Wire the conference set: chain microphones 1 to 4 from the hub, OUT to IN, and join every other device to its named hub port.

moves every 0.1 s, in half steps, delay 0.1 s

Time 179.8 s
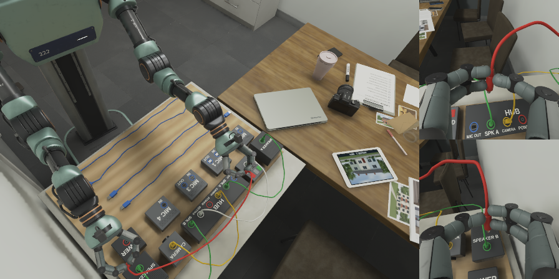C557 R461698273558544431423501436003t500487630i512506631m488508632e376686375 L544697341557544431423500436004t500513628i512494630m488490630e462685446

hold
hold
hold
hold
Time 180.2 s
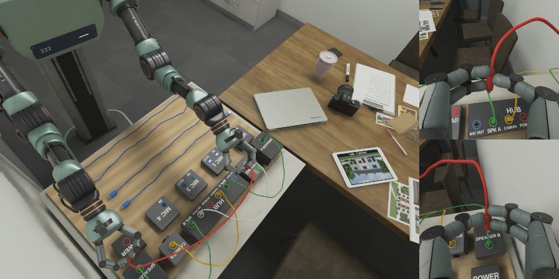C557 R462696276558544431423500436003t500487630i512506631m488508632e376685375 L545696345557543430423500436004t500513628i512494630m488490630e462685447

hold
hold
hold
hold
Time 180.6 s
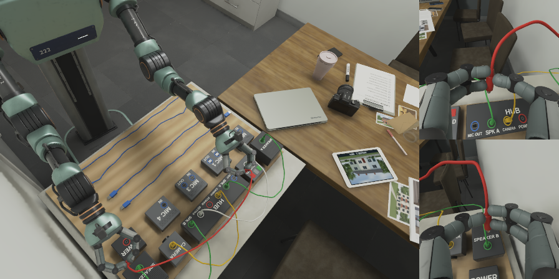C557 R461697275557544431423500436003t500487630i512506631m488508632e376685375 L544696343557544430423500436004t500513628i512494630m488490630e462685446

hold
hold
hold
hold
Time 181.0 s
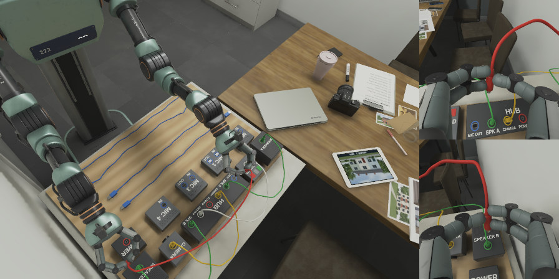C557 R461697275557544431423500436003t500487630i512506631m488508632e376685375 L544696343557544431423500436004t500513628i512494630m488490630e462685446

hold
R494512523495488496500
R489526545491476492500
R480542556485468490500t500511493i500491495m500490494
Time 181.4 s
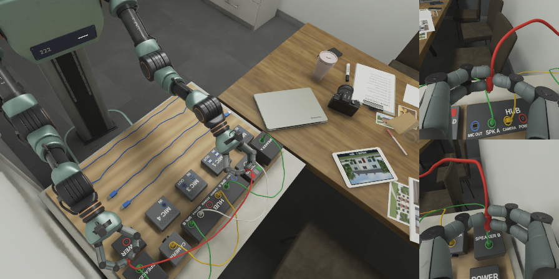C557 R461699278562542433427500432003t500487630i512506631m488508632e375687375 L544696343557544430423500436004t500513628i512494630m488490630e462685446

R478540552479468485500t500512492i500490494m500489493
R475550549475472483500t500511493i500491495m500490494
R476548542475480480500t500512492i500490494m500489493
R477552538478488479500t500511493i500491495m500490494
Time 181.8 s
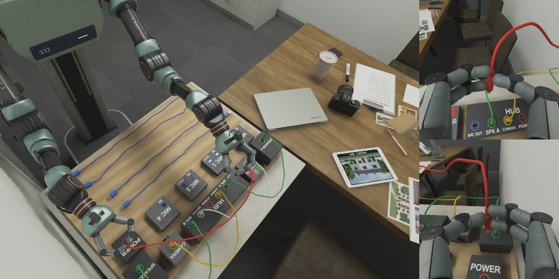C557 R457707288578526442441496419003t500487630i512506631m488508632e363702382 L544696343557544430423500436004t500513628i512494630m488490630e462685446

R477554535482496480500t500512492i500490494m500489493
R478556531490500484500t500510494i500492495m500490494
R480556528494502488500
R482556522
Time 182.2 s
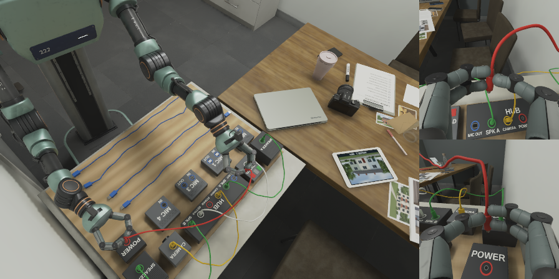C557 R453719294581510443443495418003t500487630i512506631m488508632e356710390 L544696343557544430423500436004t500513628i512494630m488490630e462685446

R485556519
R490552512502498501500
R494544508504498501500
R497524503
